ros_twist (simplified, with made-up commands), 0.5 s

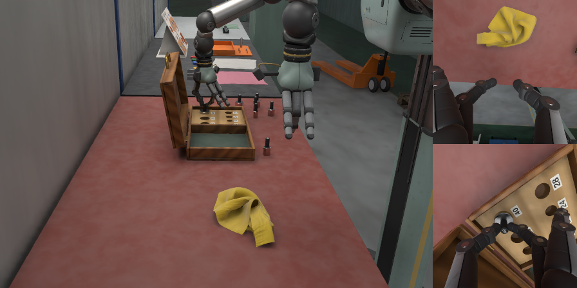R 644 -291 72, -4 3 -100, -87 50 5, 9, tips 0 -15 145, 23 88 141, 0 11 147, -23 89 140. L 450 420 258, 0 0 -100, 0 -100 0, 28, tips 0 24 145, 23 -101 131, 0 -22 147, -23 -101 131. Base. Camera 653 1370 611, -3 -92 -40, -100 2 2

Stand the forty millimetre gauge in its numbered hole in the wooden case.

right_twist: {linear: {x: 0.000, y: 0.000, z: 0.000}, angular: {x: 0.00, y: 0.00, z: 0.00}}
right_gripper: {position: 0.018}
right_thumb: {thumb_x: 0.000, thumb_y: -0.016, thumb_z: 0.002}
right_index: {index_x: 0.000, index_y: 0.002, index_z: -0.002}
right_middle: {middle_x: 0.000, middle_y: 0.018, middle_z: 0.003}
right_ring: {ring_x: 0.000, ring_y: 0.004, ring_z: -0.003}
left_twist: {linear: {x: 0.000, y: 0.000, z: 0.000}, angular: {x: 0.00, y: 0.00, z: 0.00}}
left_gripper: {position: 0.028}
left_thumb: {thumb_x: 0.000, thumb_y: 0.000, thumb_z: 0.000}
left_index: {index_x: 0.000, index_y: 0.000, index_z: 0.000}
left_middle: {middle_x: 0.000, middle_y: 0.000, middle_z: 0.000}
left_ring: {ring_x: 0.000, ring_y: 0.000, ring_z: 0.000}
cmd_vel: {linear: {x: 0.000, y: 0.000}, angular: {z: 0.000}}
